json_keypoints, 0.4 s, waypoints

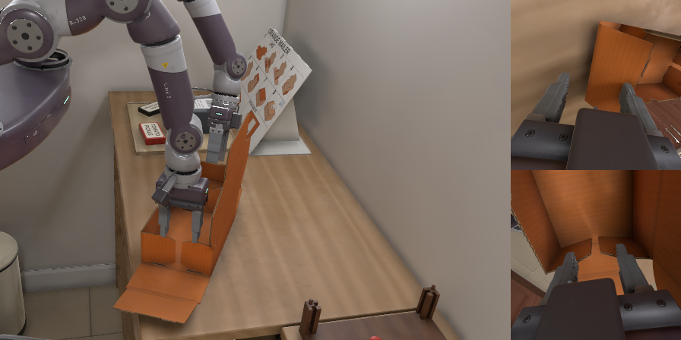R 443 -124 89, 1 -1 -100, 99 -12 1, 55. L 480 160 114, -5 -37 -93, -12 -92 38, 72. Base. Camera 574 -1072 788, 0 87 -49, 99 5 11
{"right": {"points": [442.2, -123.3, 208.5, 405.7, -119.8, 88.3, 480.0, -128.7, 88.8]}, "left": {"points": [486.3, 204.7, 225.2, 475.0, 117.9, 131.1, 486.0, 202.2, 96.7]}, "base": [0.0, 0.0, 0.000]}

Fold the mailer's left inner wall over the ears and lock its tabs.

{"right": {"points": [443.2, -125.3, 202.9, 406.2, -121.2, 82.8, 481.2, -130.2, 83.1]}, "left": {"points": [466.3, 132.8, 210.3, 464.8, 44.1, 115.5, 477.1, 136.1, 81.0]}, "base": [0.1, 0.0, 0.001]}
